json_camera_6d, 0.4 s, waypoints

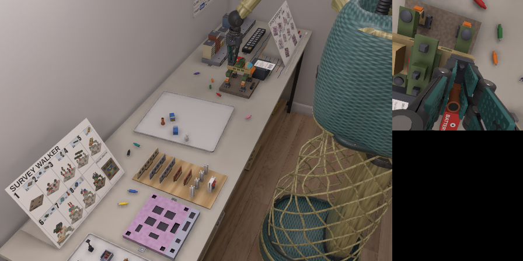R 206 -413 2004, -1 74 67, -90 -30 32, 14. Base. Camera 1188, 1 -75 -66
{"arm": {"position": [0.206, -0.413, 2.004], "rotation": [-0.438, 0.603, -0.667, -0.899, -0.300, 0.319], "gripper": 0.014}, "base": [0.000, 0.000, 0.000]}

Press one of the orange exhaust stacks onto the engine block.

{"arm": {"position": [0.207, -0.416, 2.001], "rotation": [-0.438, 0.590, -0.678, -0.899, -0.299, 0.321], "gripper": 0.000}, "base": [0.000, 0.000, 0.000]}
